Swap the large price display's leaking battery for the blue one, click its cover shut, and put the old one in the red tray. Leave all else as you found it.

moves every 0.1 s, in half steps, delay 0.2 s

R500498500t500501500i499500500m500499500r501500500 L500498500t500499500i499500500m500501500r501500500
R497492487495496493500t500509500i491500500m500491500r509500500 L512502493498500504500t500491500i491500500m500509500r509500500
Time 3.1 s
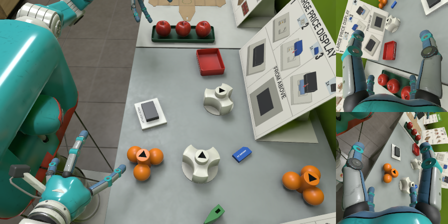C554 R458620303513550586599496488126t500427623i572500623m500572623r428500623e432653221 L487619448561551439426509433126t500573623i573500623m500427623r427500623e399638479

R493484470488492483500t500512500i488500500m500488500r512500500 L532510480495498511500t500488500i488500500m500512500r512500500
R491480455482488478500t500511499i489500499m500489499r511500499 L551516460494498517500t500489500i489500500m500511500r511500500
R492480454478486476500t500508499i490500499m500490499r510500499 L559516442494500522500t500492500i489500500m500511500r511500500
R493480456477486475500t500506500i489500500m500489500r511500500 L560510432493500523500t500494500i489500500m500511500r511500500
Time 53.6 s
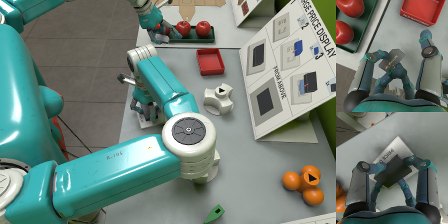C554 R485662370500600500595500532035t500476621i537500622m500525622r463500622e509598303 L492640437536593511589470465043t500574623i518500624m500517579r482500624e412606467

hold
hold
R498504499t500517492i471500490m500476488r529500490
R498510499501500498500t500499500i499500500m500499500r501500500
Rt500499500i501500500m500501500r499500500
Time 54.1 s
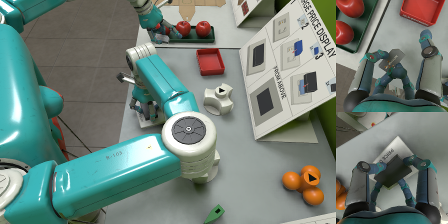C554 R484661370500600500595500532035t500476621i537500622m500525622r463500622e509597303 L492640437536593511589470465043t500574623i518500624m500517579r482500624e412606467

Rt500498500i502500500m500502500r498500500
Rt500497500i502500500m500503500r498500500
Rt500488500i507500500m500512500r493500500
Rt500481501i514500500m500519500r486500500
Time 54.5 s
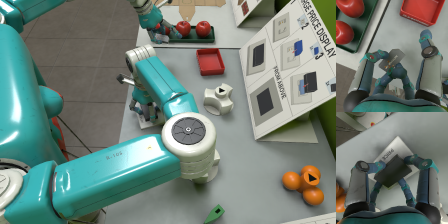C554 R484662370501600501595499532041t500473622i540500623m500528623r460500623e509598303 L492640437536593511589470465043t500574623i518500624m500517579r482500624e412606467

R498496499i511500500r489500500
R498488499i504500500m500510500r496500500
R498474499501500498500i497500500r503500500
R498458499506500496500i495500500r505500500
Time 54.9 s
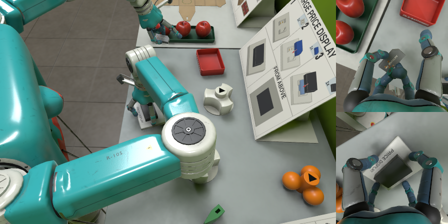C554 R484662370501600501595499532072t500457623i550500623m500543623r449500623e509598303 L492640437536593511589470465043t500574623i518500624m500517579r482500624e412606467

R499444497512500495500t500499500e503464484
R497426496518500491500e503450470
R497410496524500487500
R497404496527500486500
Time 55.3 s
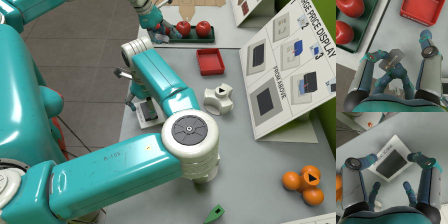C554 R485652370504600507595494532079t500454623i547500623m500546623r453500623e510593301 L492640437536593511589470465043t500574623i518500624m500517579r482500624e412606467

R498408495526500488500
R495430496520500490500
R496450498513500491500
R498474499506500496500 L498498499
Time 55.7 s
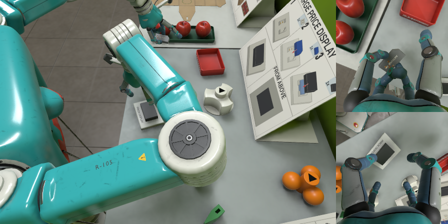C554 R484633370513596526593479529079t500454623i547500623m500546623r453500623e510583293 L492639437536593511589470465043t500574623i518500624m500517579r482500624e412606467

hold
hold
hold
B500500499
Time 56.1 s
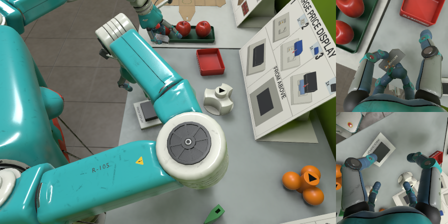C554 R484628370516594530593476528079t500454623i547500623m500546623r453500623e509580291 L492640437536593511589470465043t500574623i518500624m500517579r482500624e412606467

B500500491
B500500476
R499496497 L499496497 B500500458
L500496496 B500498445
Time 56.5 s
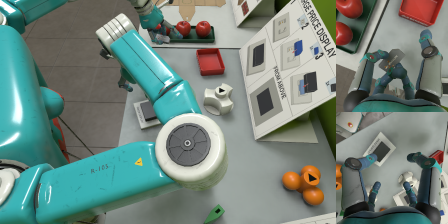C554 R485629369516594529593476527079t500454623i547500623m500546623r453500623e509580290 L494640436536593510588470464043t500574623i518500624m500517579r482500624e413606467

R501498498 B500497438
B500495435
R498498499 B500492437
B500490445
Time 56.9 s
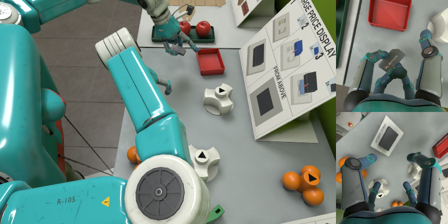C554 R489628354521594526596476511079t500454623i547500623m500546623r453500623e501580274 L509640419537593504581470449043t500574623i518500624m500517579r482500624e432606463

L501498498 B500487458
L500498500 B499485474
B498484492
R496496505 L495496506
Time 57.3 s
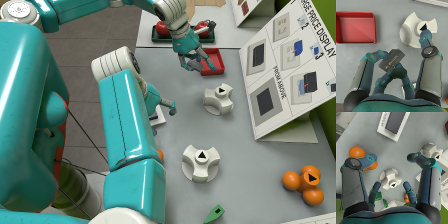C554 R491628341524594523597476496079t500454623i547500623m500546623r453500623e489580258 L521640402537593499572470438043t500574623i518500624m500517579r482500624e455606456

hold
R498498499 L498498499
R499498497 L499498497
hold
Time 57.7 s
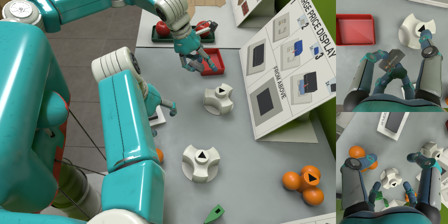C554 R492628341525594523597476495079t500454623i547500623m500546623r453500623e489580258 L522640401537593498571470437043t500574623i518500624m500517579r482500624e457606456

hold
hold
hold
L512486521497496501500 B500500500
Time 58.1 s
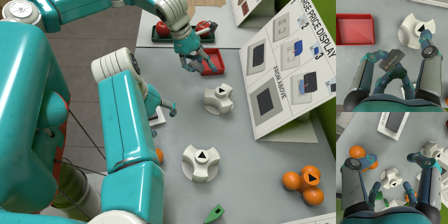C554 R492628341525594523597476495079t500454623i547500623m500546623r453500623e488580257 L522640401537593498571470437043t500574623i518500624m500517579r482500624e457606456

L526474546492492503500
L541476567489488504500
L546482578487486503500
L551494583487484503500
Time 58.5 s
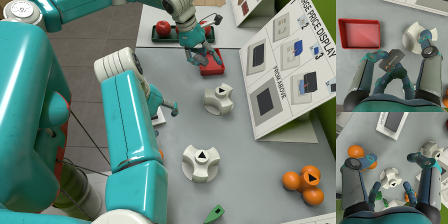C554 R493629341524594523597476495079t500454623i547500623m500546623r453500623e489580258 L527637408536593496575469441043t500574623i518500624m500517579r482500624e456605457

L554512585487484505500
L547538572487486505500
L534554554487488505500
R496496498 L517554533489488504500
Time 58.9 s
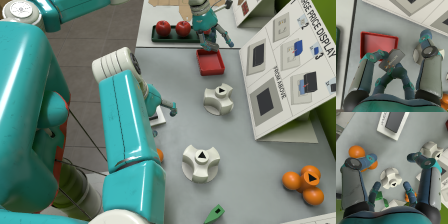C554 R492628341525594523597476495079t500454623i547500623m500546623r453500623e489580258 L537638426534594491582466454043t500574623i518500624m500517579r482500624e454605459

L506542514492492503500
L500522504497496501500
R497498501 L497504501
hold
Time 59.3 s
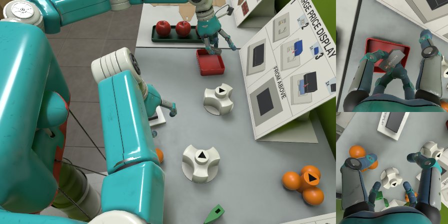C554 R492628340525594523597476495079t500454623i547500623m500546623r453500623e488580257 L541650432531594486586466462043t500574623i518500624m500517579r482500624e455611458

hold
L492518498498500504500
L487538496497500505500
L488540497
